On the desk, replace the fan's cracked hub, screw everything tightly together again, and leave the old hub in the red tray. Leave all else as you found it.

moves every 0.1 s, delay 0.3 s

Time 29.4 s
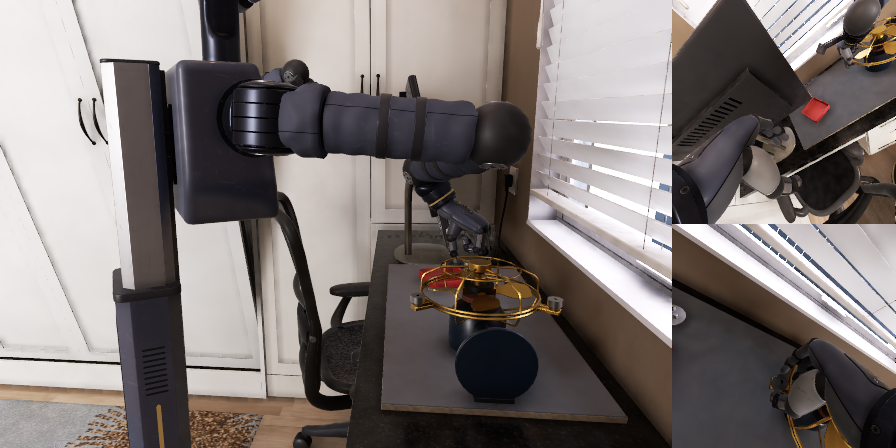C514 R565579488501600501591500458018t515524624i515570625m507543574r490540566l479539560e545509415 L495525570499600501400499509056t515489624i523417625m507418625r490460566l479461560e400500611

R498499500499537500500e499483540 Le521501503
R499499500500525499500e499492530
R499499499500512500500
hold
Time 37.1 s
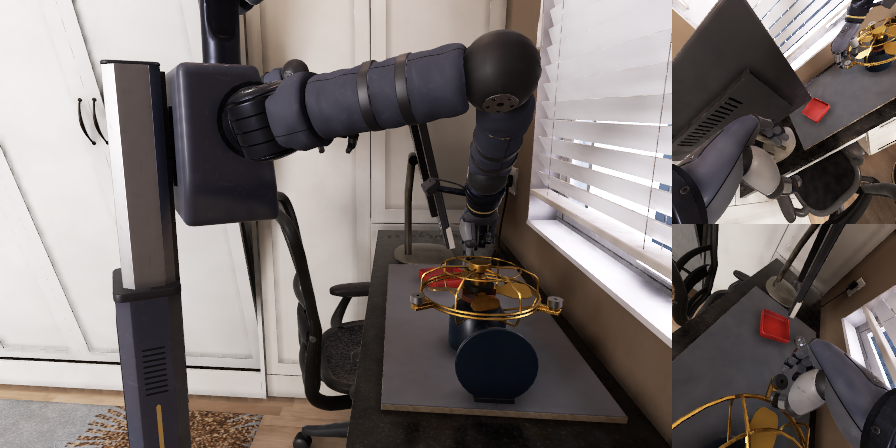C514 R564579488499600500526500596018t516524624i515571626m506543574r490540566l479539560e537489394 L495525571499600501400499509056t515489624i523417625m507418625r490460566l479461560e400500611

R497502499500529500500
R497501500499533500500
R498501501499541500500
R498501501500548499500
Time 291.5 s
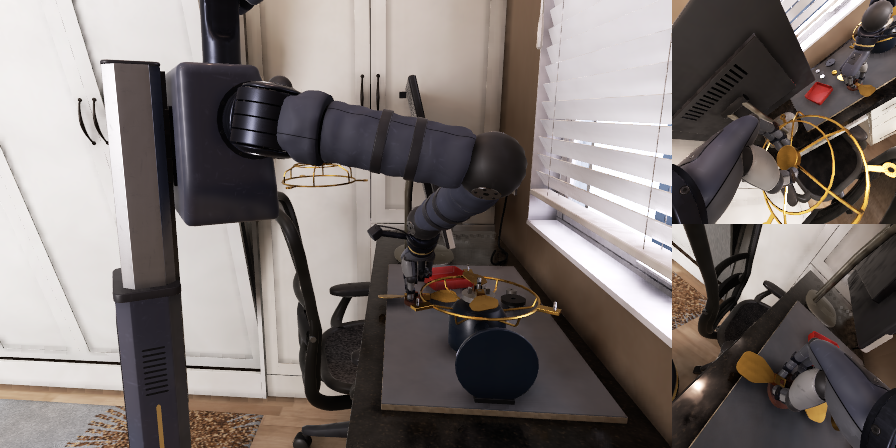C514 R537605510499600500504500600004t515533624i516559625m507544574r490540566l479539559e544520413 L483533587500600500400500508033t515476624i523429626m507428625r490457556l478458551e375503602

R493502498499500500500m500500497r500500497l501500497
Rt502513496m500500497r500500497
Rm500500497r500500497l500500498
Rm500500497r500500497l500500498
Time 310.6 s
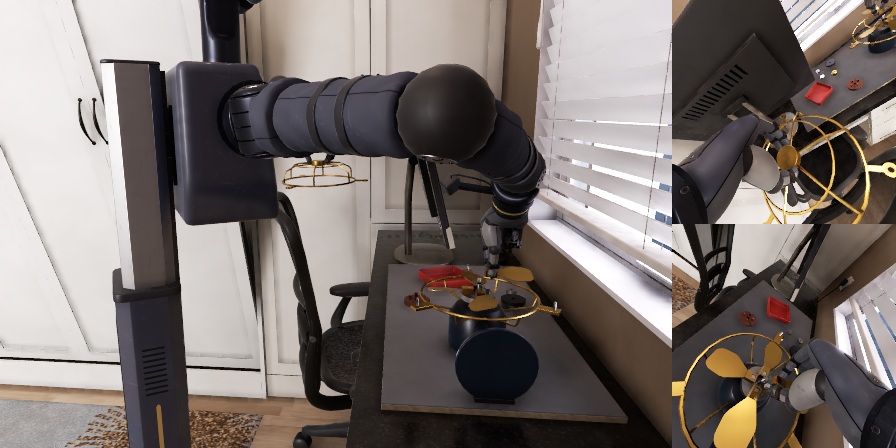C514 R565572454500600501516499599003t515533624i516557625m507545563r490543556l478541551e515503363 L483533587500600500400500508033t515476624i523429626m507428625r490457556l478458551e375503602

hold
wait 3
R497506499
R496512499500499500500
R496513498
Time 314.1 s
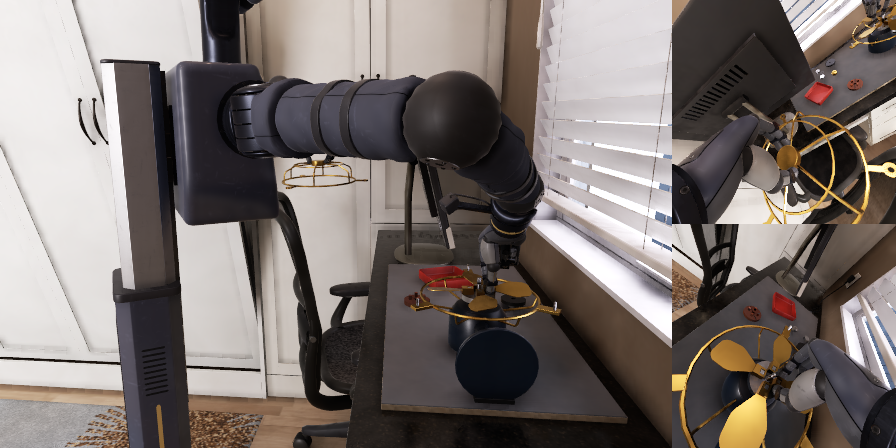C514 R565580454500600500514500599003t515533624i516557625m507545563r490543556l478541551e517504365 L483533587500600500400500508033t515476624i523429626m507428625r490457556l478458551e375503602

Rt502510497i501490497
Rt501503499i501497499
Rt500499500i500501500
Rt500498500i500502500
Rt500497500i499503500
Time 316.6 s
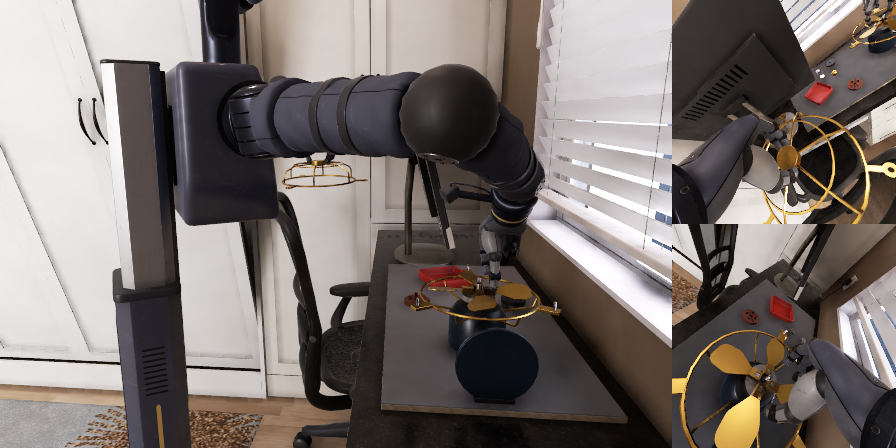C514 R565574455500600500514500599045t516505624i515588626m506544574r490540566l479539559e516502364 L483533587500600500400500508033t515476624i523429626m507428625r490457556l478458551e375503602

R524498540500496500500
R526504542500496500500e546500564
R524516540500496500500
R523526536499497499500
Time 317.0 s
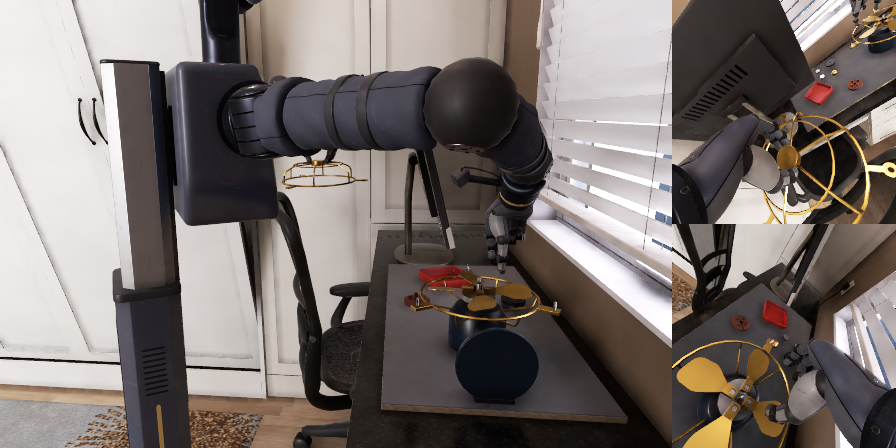C514 R572570465500600500511500599045t515505624i515588626m506544574r490540566l479539559e525500373 L483533587500600500400500508033t515476624i523429626m507428625r490457556l478458551e375503602

R520534532499498499500
R517538529500498499500
R514537525500498499500
R510532523500497499500e510535557
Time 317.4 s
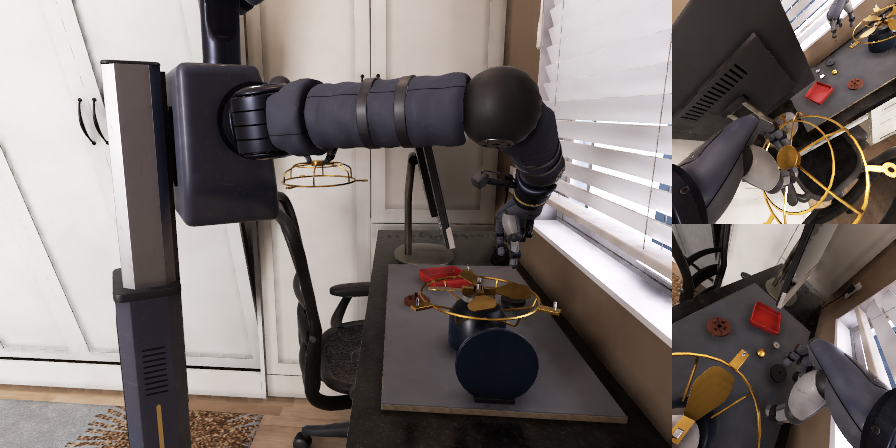C514 R585578485499600499504501600045t515505624i515588626m506544574r490540566l479539559e540503398 L483533587500600500400500508033t515476624i523429626m507428625r490457556l478458551e375503602

R505525519500497499500e506531552
R501519515500497499500e504528548
R499512510e502524541
R495507507501498500500e501520536
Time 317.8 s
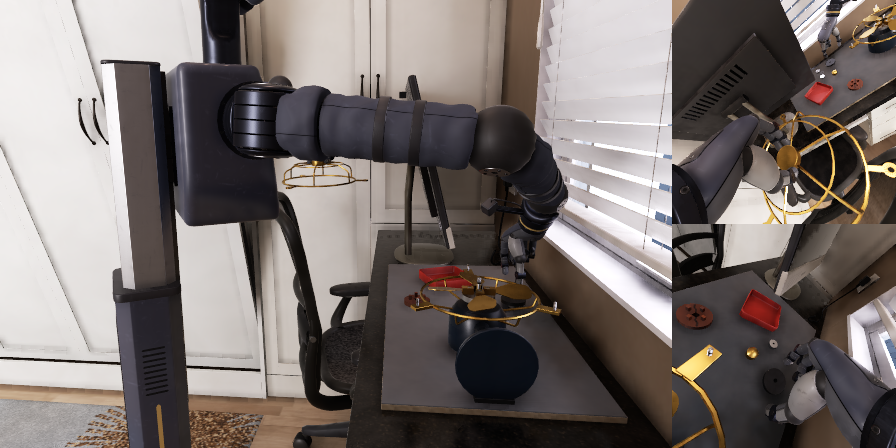C514 R591591496499600500501500600045t515505624i515588626m506544574r490540566l479539559e544512410 L483533587500600500400500508033t515476624i523429626m507428625r490457556l478458551e375503602

R492503504e501516532
Re500514527
hold
hold
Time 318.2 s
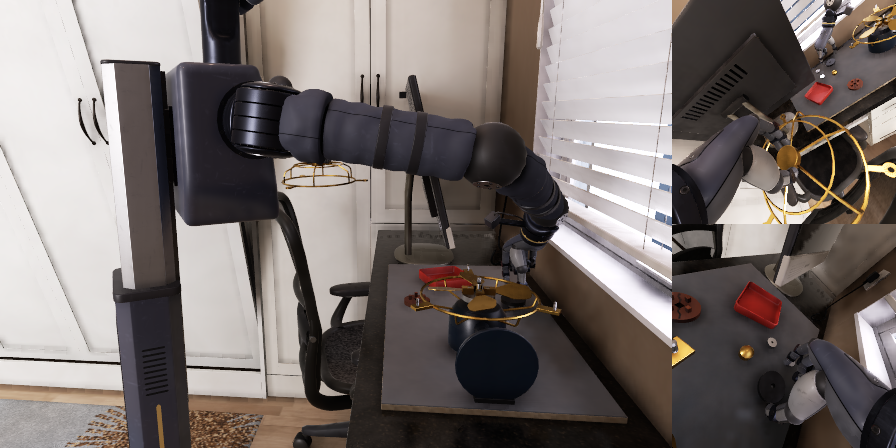C514 R594598500499600500499500600045t515505624i515588626m506544574r490540566l479539559e545517418 L483533587500600500400500508033t515476624i523429626m507428625r490457556l478458551e375503602

hold
hold
R488498505
hold
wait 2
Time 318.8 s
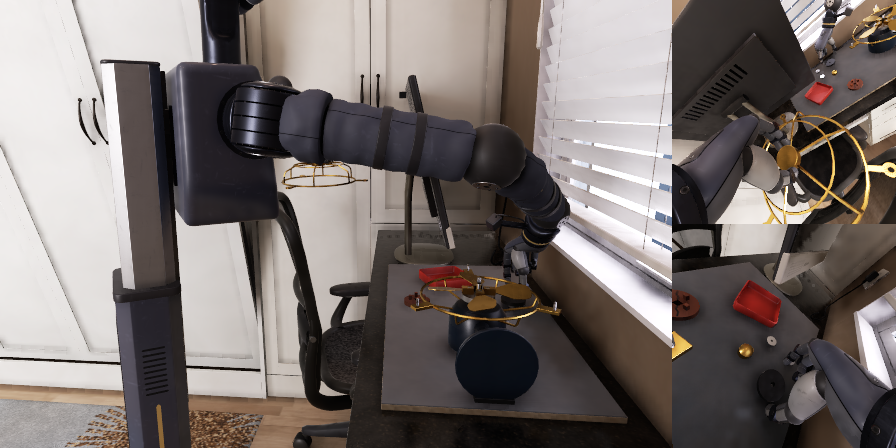C514 R594598500499600500500500600045t515505624i515588626m506544574r490540566l479539559e545517418 L483533587500600500400500508033t515476624i523429626m507428625r490457556l478458551e375503602

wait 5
R487503504
R486507504
R485512505
R486514505
R486512505
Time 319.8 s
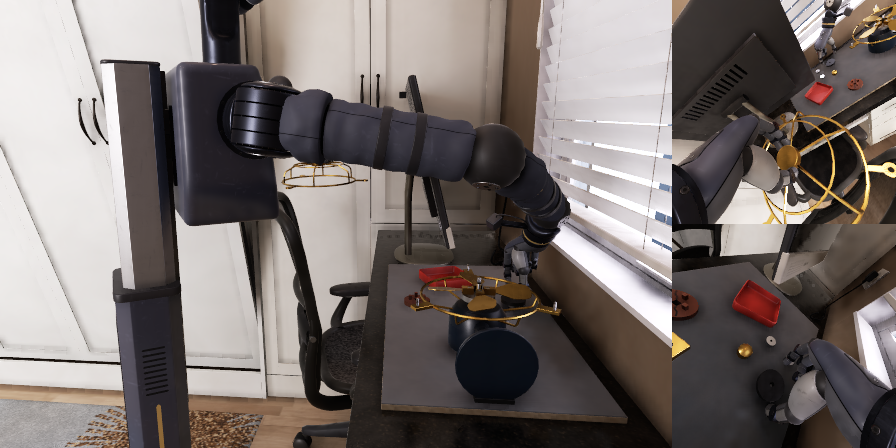C514 R595599500499600500500500600045t515505624i515588626m506544574r490540566l479539559e545517418 L483533587500600500400500508033t515476624i523429626m507428625r490457556l478458551e375503602

R486506506
R485502506
hold
hold
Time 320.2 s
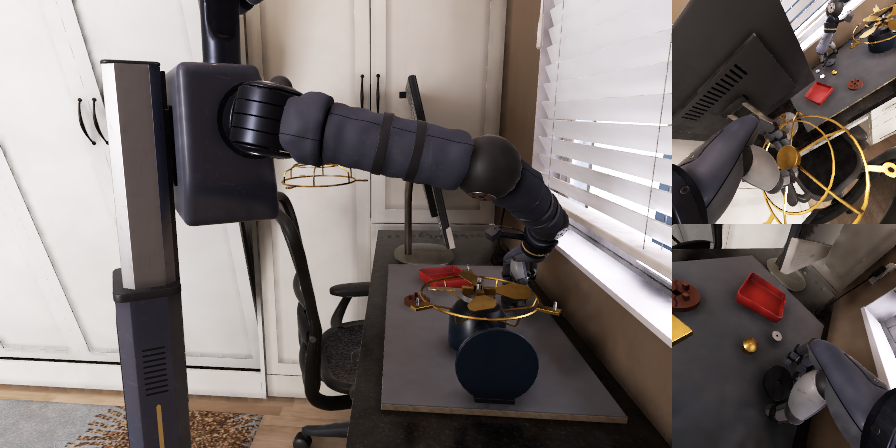C514 R594604500499600500500500600045t515505624i515588626m506544574r490540566l479539559e544521419 L483533587500600500400500508033t515476624i523429626m507428625r490457556l478458551e375503602

R486498505
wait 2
Rt500509500i500492500
Rt500503500i500498500
Rt501509500i501493500m500500498r500500499l500500499
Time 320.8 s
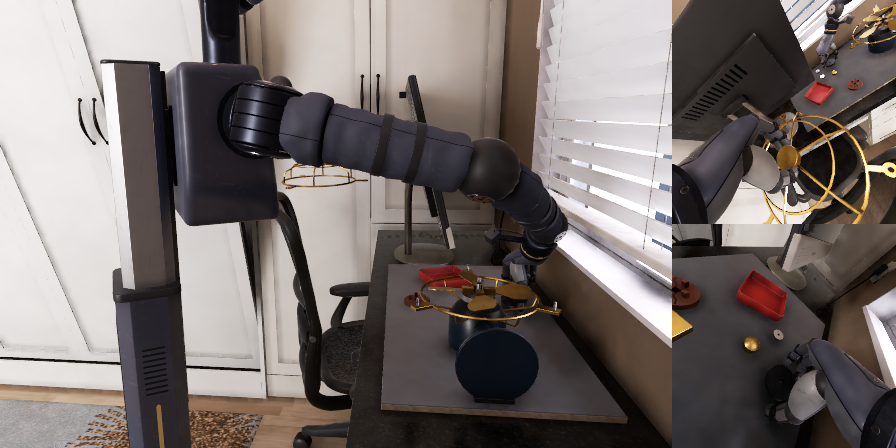C514 R594606500499600500500500600045t515505624i515588626m506544574r490540566l479539559e544522420 L483533587500600500400500508033t515476624i523429626m507428625r490457556l478458551e375503602

Rt500504500i500495500m499500500r499500500l500500501
Rr500500501l500500501
Rt500501500m500500501r500500501
Rt501508499i501491499m501500499r500500498l500500498
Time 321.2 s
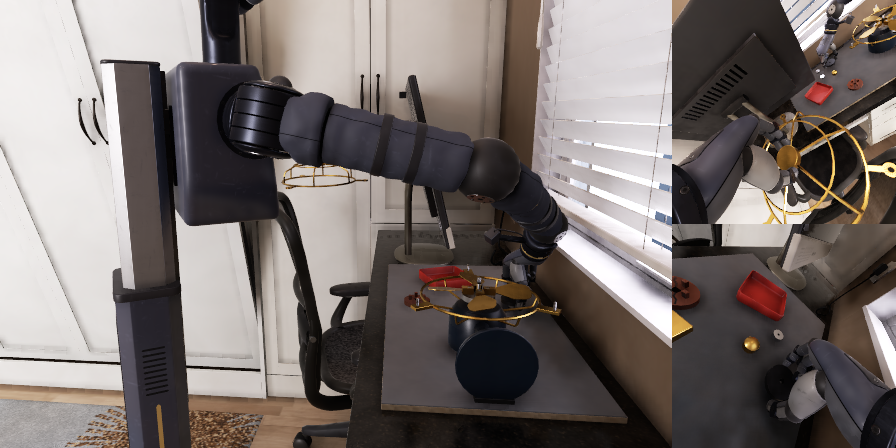C514 R594606500499600500500500600035t515513624i515581626m506544573r490540565l479539559e544522420 L483533587500600500400500508033t515476624i523429626m507428625r490457556l478458551e375503602

Rt500501500i500497500m501500500r500500499l500500499
Rt501507500i501491499m500500498r500500498l500500499
Rt500511499i501488498m500500497r500500497l501500497
Rt500508499i500492499
Rm500500497r500500497
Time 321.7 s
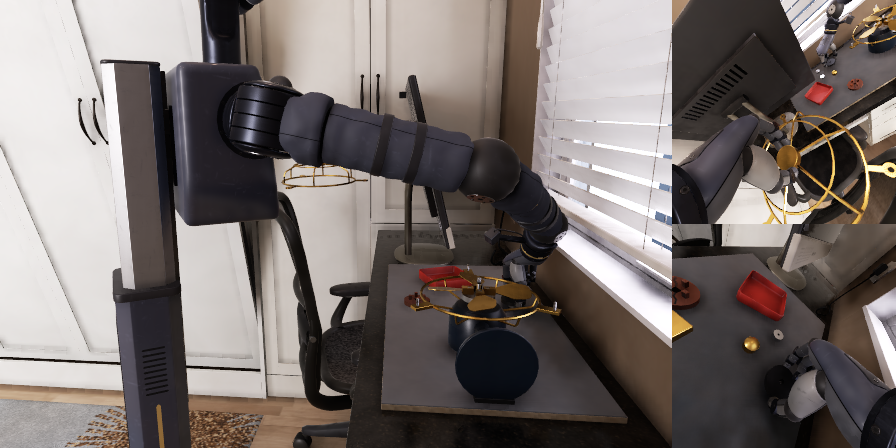C514 R594606500499600500500500600030t515515624i515577626m507544574r490540565l479539559e544522420 L483533587500600500400500508033t515476624i523429626m507428625r490457556l478458551e375503602

Rt500506499i500495499m500500497r500500497l500500498
Rt500504500i501496500m500500497r500501498l500501498
Ri501497500l500501499
Rt500503500m500500501r500501501l500500501
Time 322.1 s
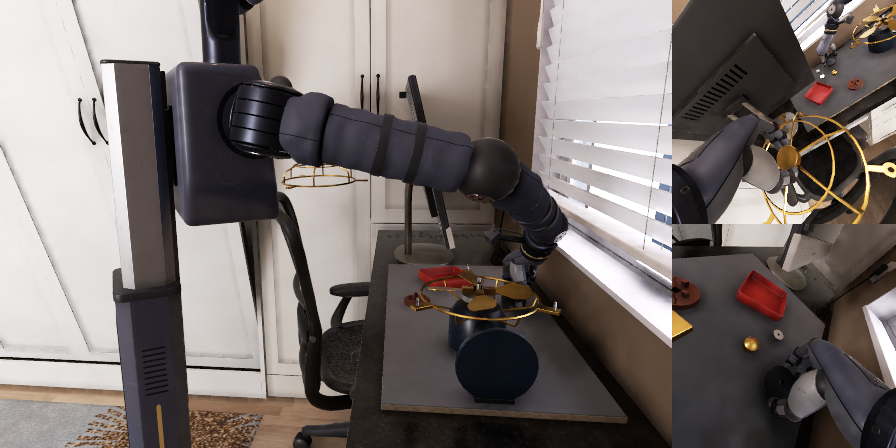C514 R594606500499600500500500600029t515515624i515576625m506544570r490540562l479539556e544522420 L483533587500600500400500508033t515476624i523429626m507428625r490457556l478458551e375503602

hold
Rt500502500i500497500m500500502r500500502l500500502
R486496506m500500502r500500502
R486493506i500498500m500500502l501500502
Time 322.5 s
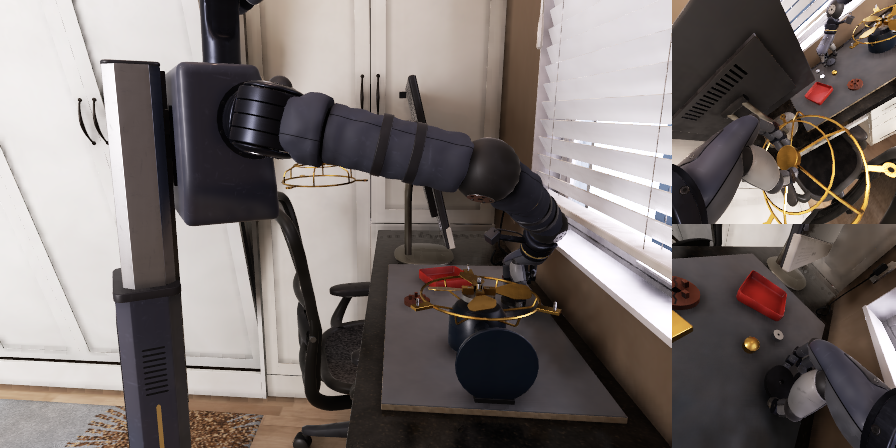C514 R594606500499600500500500600030t515515624i515577626m506544568r490541561l478540555e544522420 L483533587500600500400500508033t515476624i523429626m507428625r490457556l478458551e375503602

R486489505r500500501
R487484504m500500501r500500501
R487483504m500500501
R487486505
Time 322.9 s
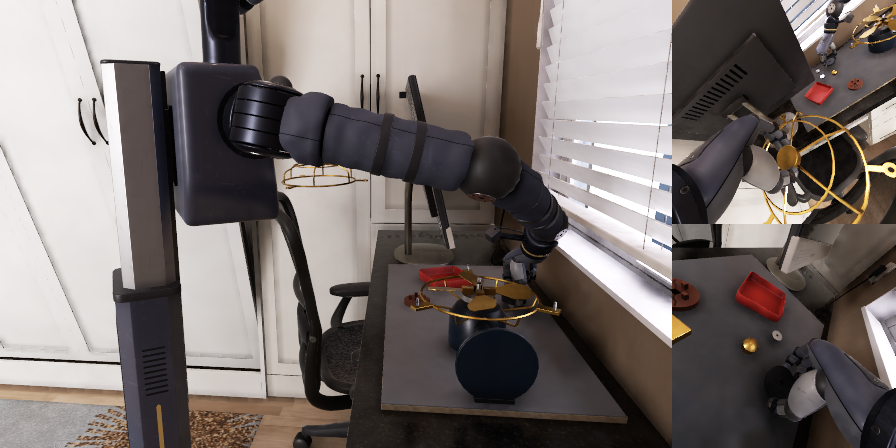C514 R594603500499600500500500600030t515515625i515577626m506544571r490541563l479540557e544521419 L483533587500600500400500508033t515476624i523429626m507428625r490457556l478458551e375503602

R486492505
R486496505
hold
Rt500502500r500500501
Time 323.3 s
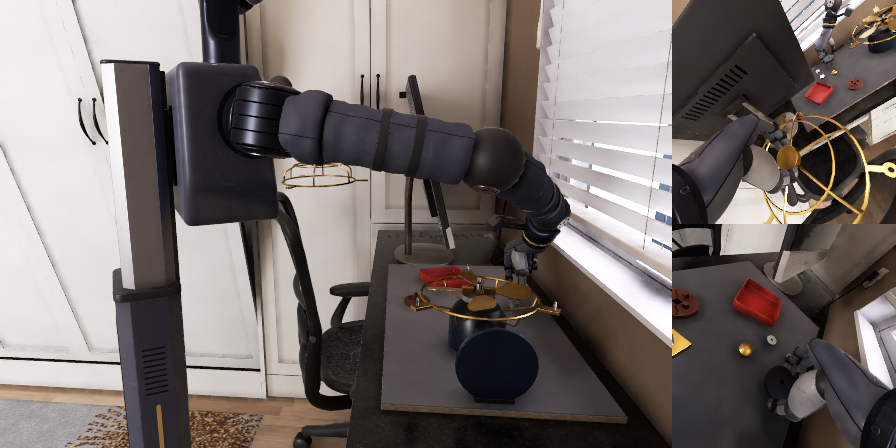C514 R595598500499600500500500600030t515515625i515577626m506544572r490541564l479540558e544518417 L483533587500600500400500508033t515476624i523429626m507428625r490457556l478458551e375503602

hold
R487496503m500500501
R487492501500497500500
R486486495499495500500
R482480488499493500500e502497509
R478473481500491500500e501492499
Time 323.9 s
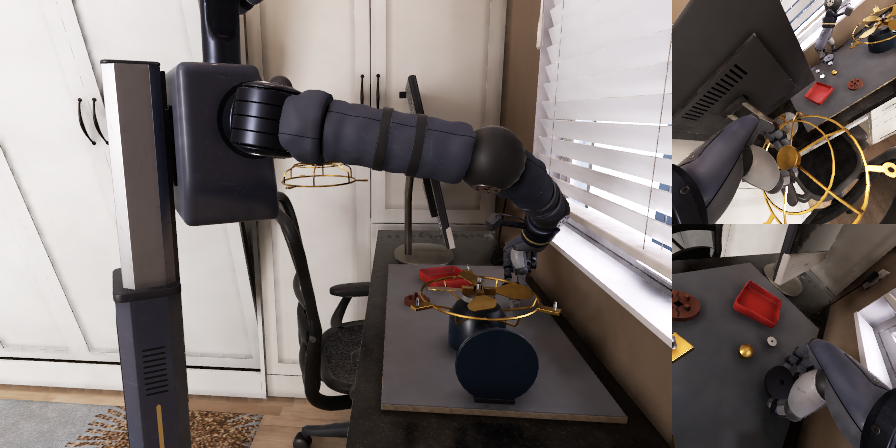C514 R594598500499600500500500600031t515514625i515577626m506544572r490541564l479540558e544518417 L483533587500600500400500508033t515476624i523429626m507428625r490457556l478458551e375503602

R476465476500489500500
R474462472500487500500
R473462472500487500500
R472465470499487500500
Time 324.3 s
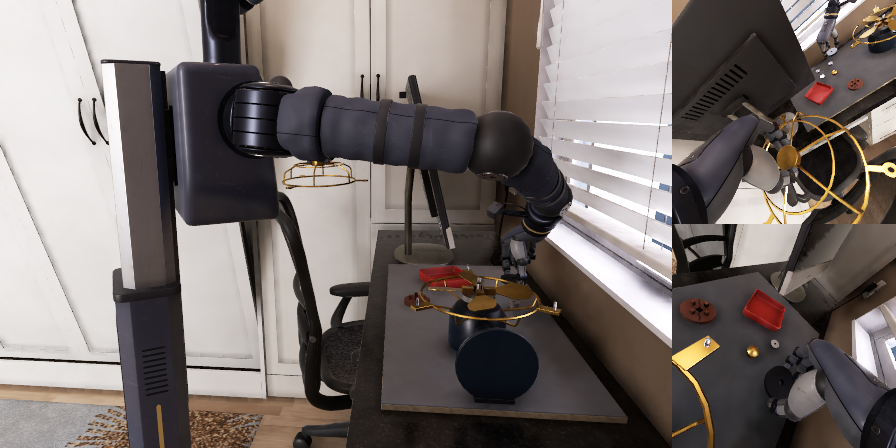C514 R591589494500600500493500600031t515514625i515577626m506544573r490541564l479540558e544512409 L483534587500600500400500508033t515476624i523429626m507428625r490457556l478458551e375503602

R472469467499486501500e497492492
R472477464500485501500e495496492
R470487461500484501500e495501492
R470497461499484501500e496504494
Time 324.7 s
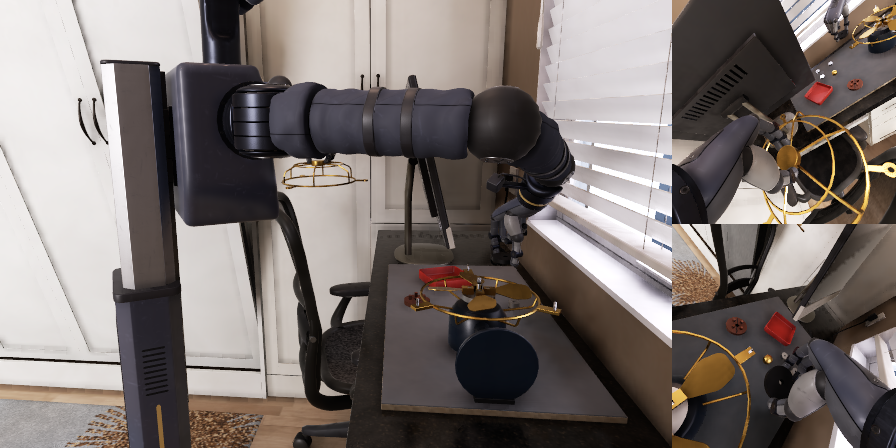C514 R580573482501600500474500597031t515514625i515577626m506544573r490541564l479540558e539505394 L483533587500600500400500508033t515476624i523429626m507428625r490457556l478458551e375503602

R473503465499486500500e498505497
R477506471499488500500e502506502
R482508477499491501500e505505507
R486508484500494501500
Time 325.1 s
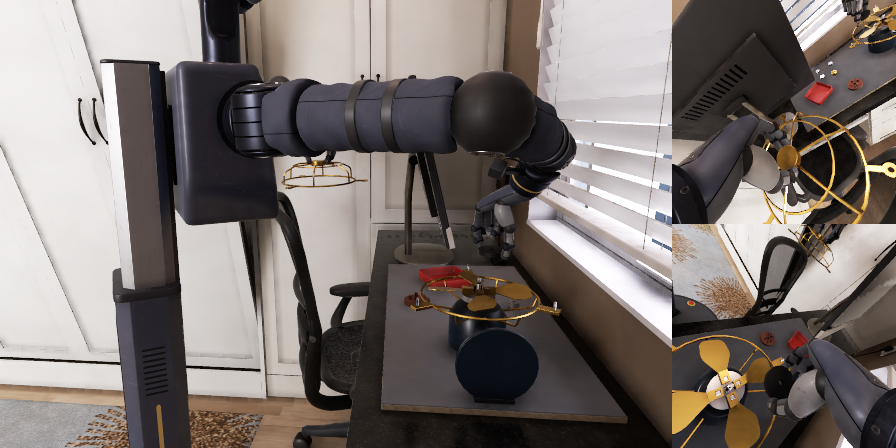C514 R568567466500600500452500588031t515514625i515577626m506544573r490541564l479540558e531502381 L483533587500600500400500508033t515476624i523429626m507428625r490457556l478458551e375503602

R490506489500496501500
R494503494
R497501497499499500500
hold
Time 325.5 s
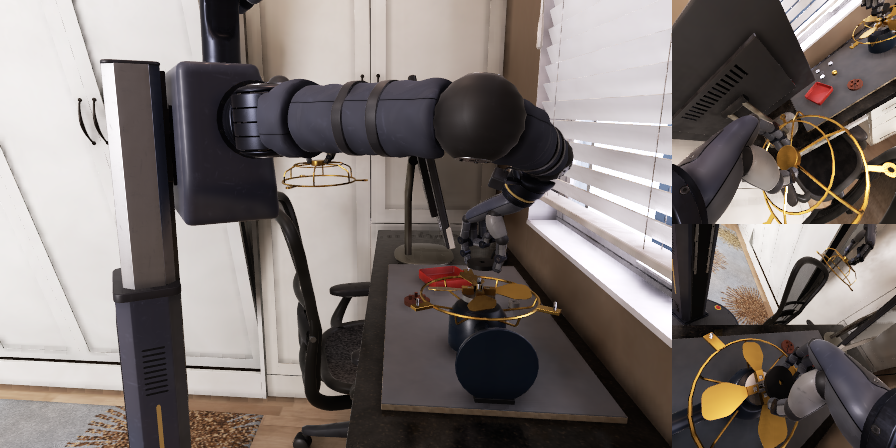C514 R560570456500600501440500580031t515514625i515577626m506544573r490541564l479540558e526504373 L483533587500600500400500508033t515476624i523429626m507428625r490457556l478458551e375503602

hold
hold
hold
hold
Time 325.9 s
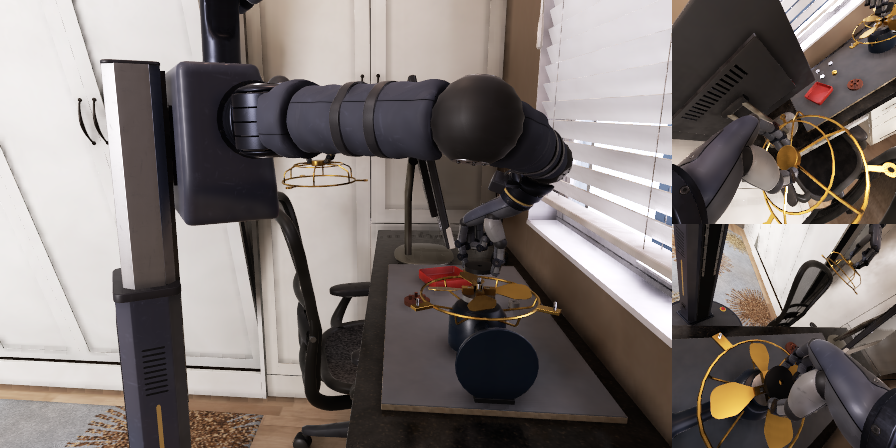C514 R560570455500600500439500579031t515514625i515577626m506544573r490541564l479540558e526504373 L483533587500600500400500508033t515476624i523429626m507428625r490457556l478458551e375503602

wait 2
R498505499
R498508500
R498509499
R498508499
R498505499
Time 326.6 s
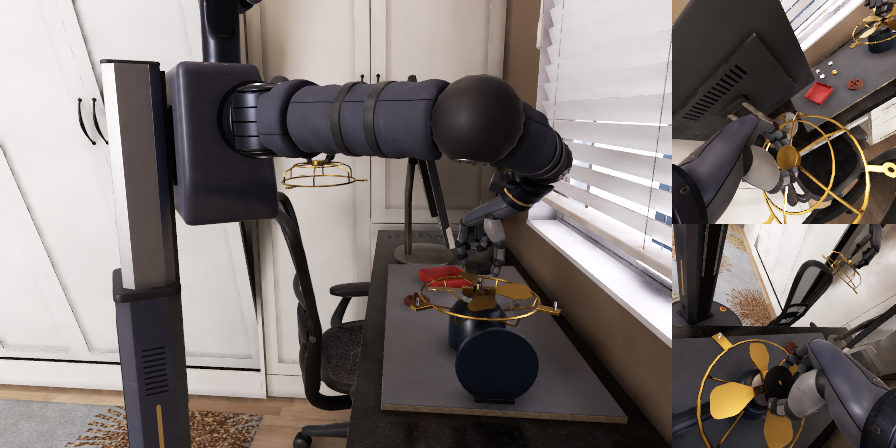C514 R560571455500600500439500579031t515514625i515577626m506544573r490541564l479540558e526504374 L483533587500600500400500508033t515476624i523429626m507428625r490457556l478458551e375503602

R499503498
R499502498
R498502499
hold
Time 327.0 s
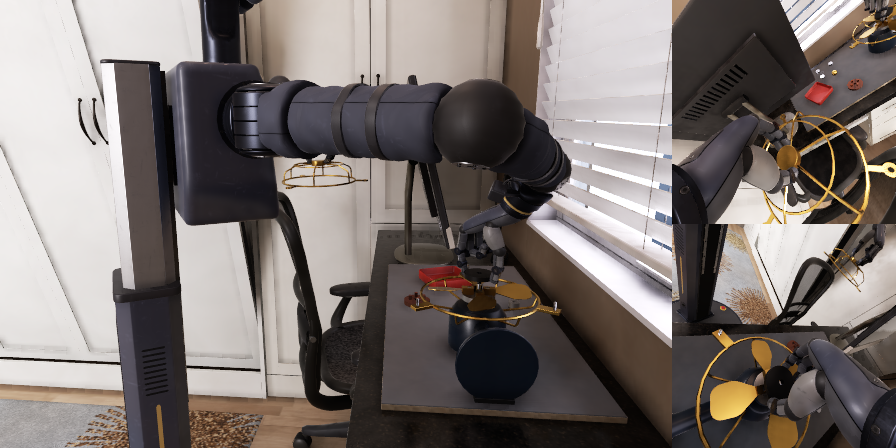C514 R560574455500600500439500579031t515514625i515577626m506544573r490541564l479540558e526505374 L483533587500600500400500508033t515476624i523429626m507428625r490457556l478458551e375503602

R497502499
hold
R498502498
hold
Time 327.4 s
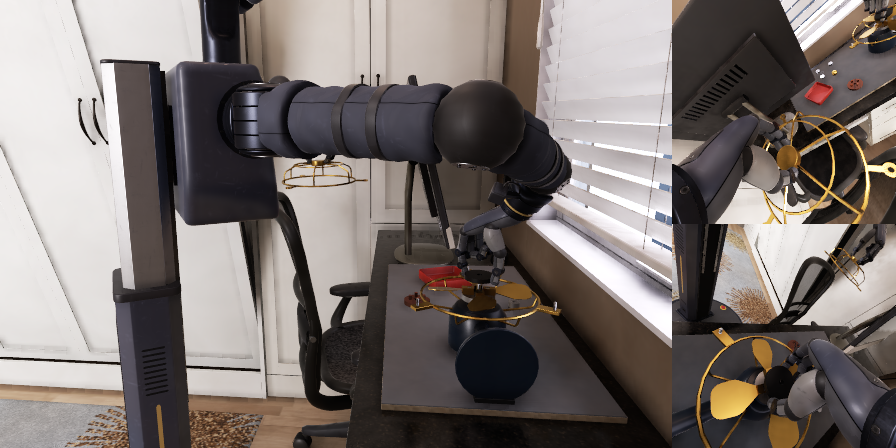C514 R560575455500600500439500579031t515514625i515577626m506544573r490541564l479540558e526505374 L483533587500600500400500508033t515476624i523429626m507428625r490457556l478458551e375503602

R498501499
hold
hold
hold
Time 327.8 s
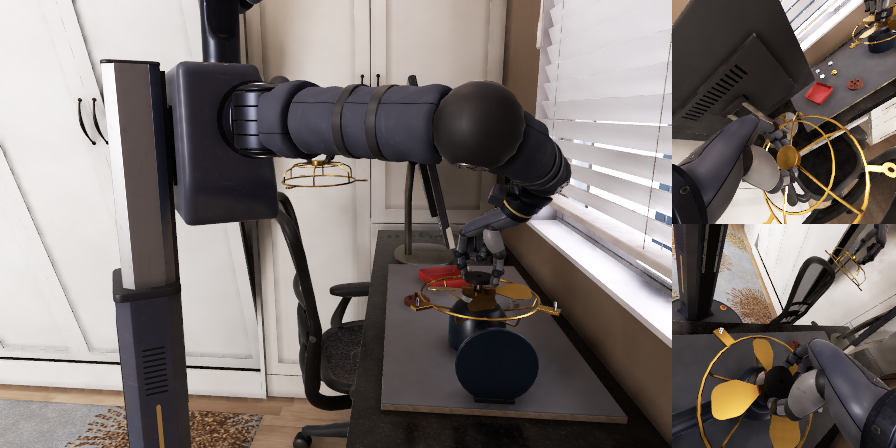C514 R560575455500600500439500579031t515514625i515577626m506544573r490541564l479540558e526505374 L483533587500600500400500508033t515476624i523429626m507428625r490457556l478458551e375503602

R498505499
R498508499
R498509499
R498508499
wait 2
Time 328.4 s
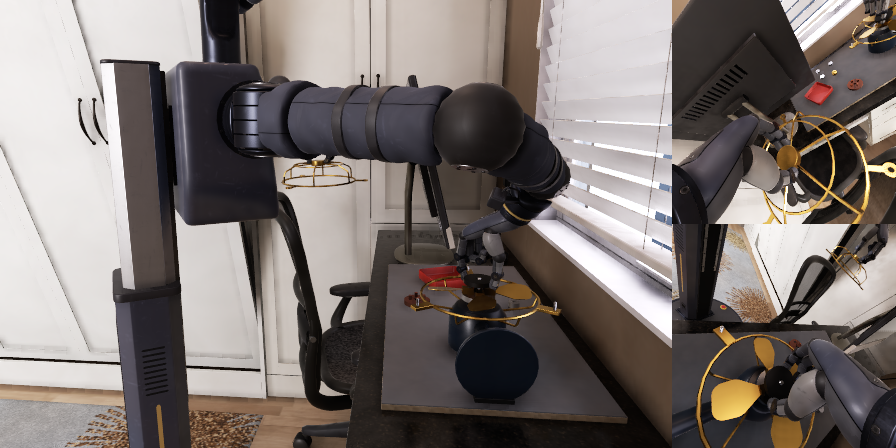C514 R560577455500600500439500579031t515514625i515577626m506544573r490541564l479540558e526506374 L483533587500600500400500508033t515476624i523429626m507428625r490457556l478458551e375503602

hold
Rt500501500i500499500
Rt500501500i500500501
Rt500498500i500502500
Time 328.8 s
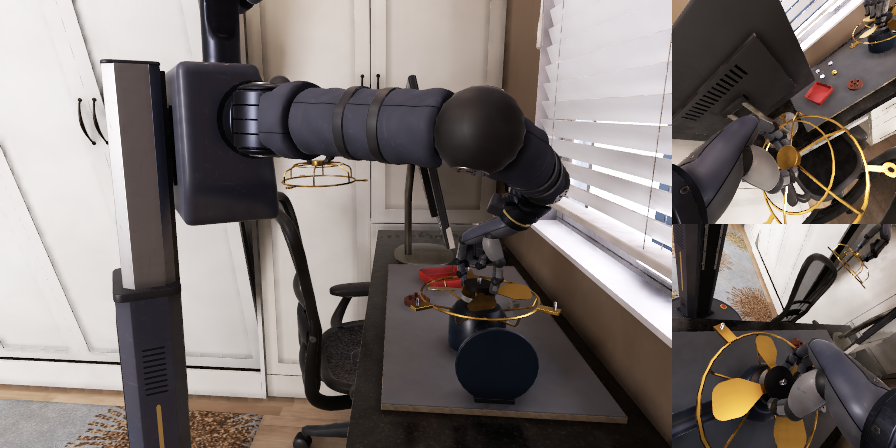C514 R560579455500600500439500579031t515514625i515577626m506544573r490541564l479540558e527507375 L483533587500600500400500508033t515476624i523429626m507428625r490457556l478458551e375503602

Rt500497500i500503500
Rt500496500i500504499
Rt500492500i500509500
Rt500494500i500508500m500500501r500500501l500500501
hold
Rm500500501r500499501
Rl500499501
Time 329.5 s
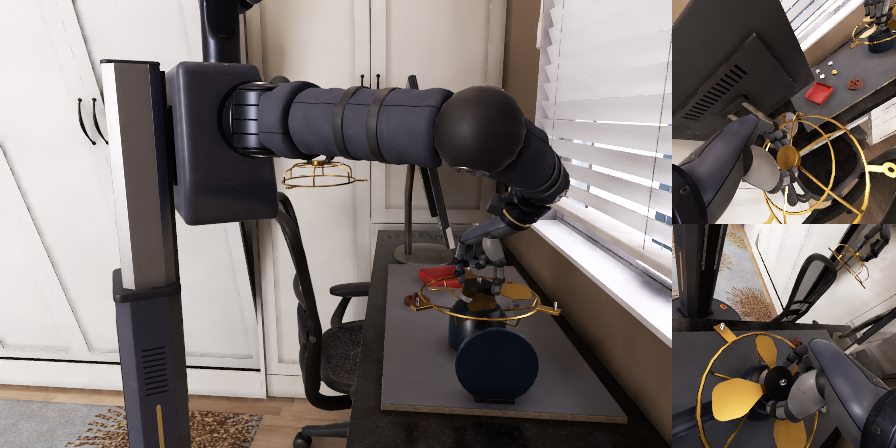C514 R560579455500600500439500579041t515508625i515585626m506544573r490541564l479540558e527507375 L483533587500600500400500508033t515476624i523429626m507428625r490457556l478458551e375503602

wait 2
R498499499
R498495499
R498489499
R498485498
R499485498
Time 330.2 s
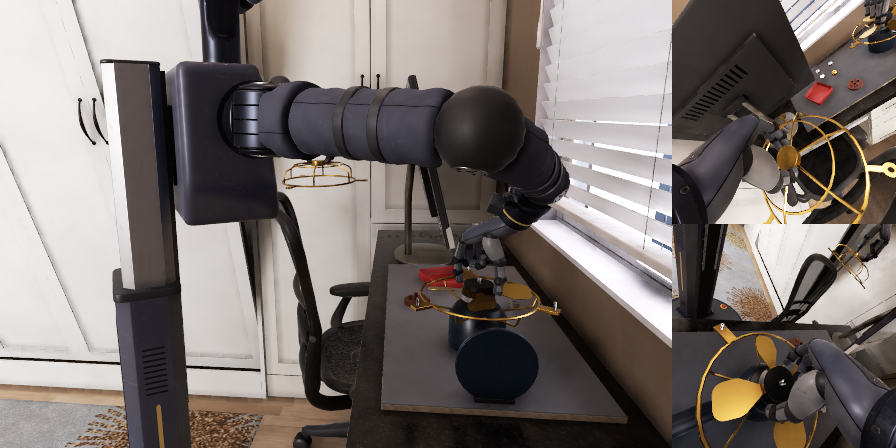C514 R560578455500600500439500579045t515505625i515588626m506544574r490540566l479539559e527507375 L483533587500600500400500508033t515476624i523429626m507428625r490457556l478458551e375503602

R499490499
R498495499500500500500
hold
hold
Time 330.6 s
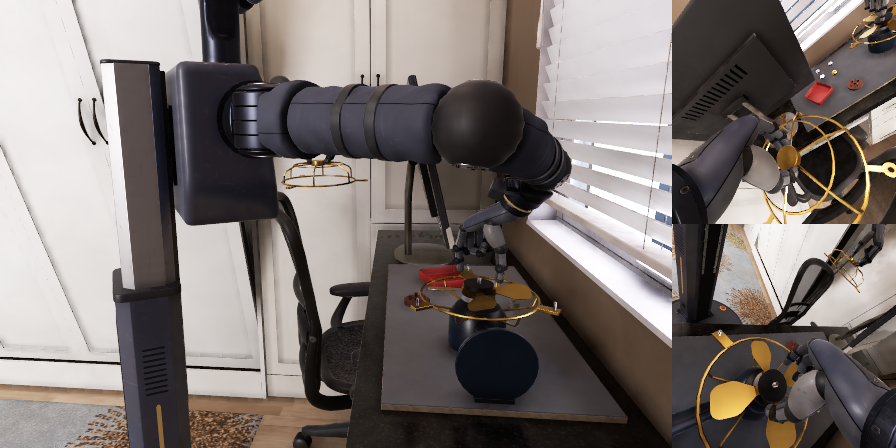C514 R560572455500600500439500579045t515505625i515588626m506544574r490540566l479539559e526505374 L483533587500600500400500508033t515476624i523429626m507428625r490457556l478458551e375503602

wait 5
R499499503t500507500i500495500
R502497508500501500500t500510500i500491500e522499526
R506494518t500510500i500491500e526497533
R509492527500502500500t500508500i500491500
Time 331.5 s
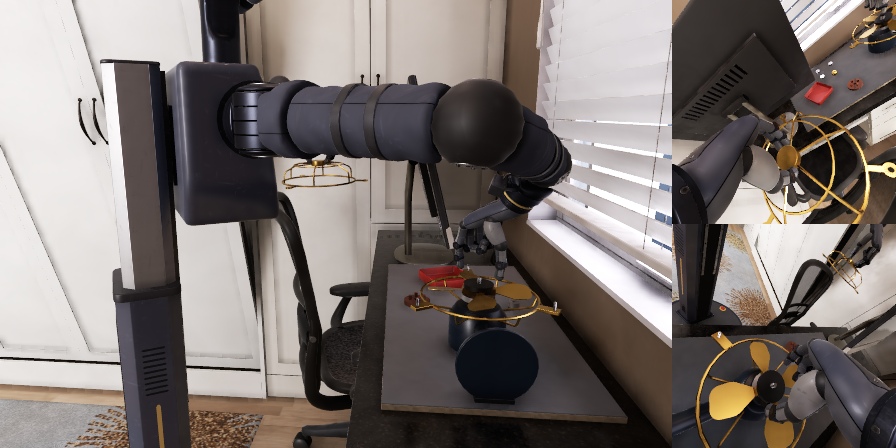C514 R560571455500600500439500579045t515506625i515588626m506544574r490540566l479539559e526505374 L483533587500600500400500508033t515476624i523429626m507428625r490457556l478458551e375503602

R511493538t500504499i500496499
R513496546500502499500t500499500i500497500
R514502550t501500500i500496500
R514508549499501500500t501507499i501490498m500500499r500501499l500501499e530507569
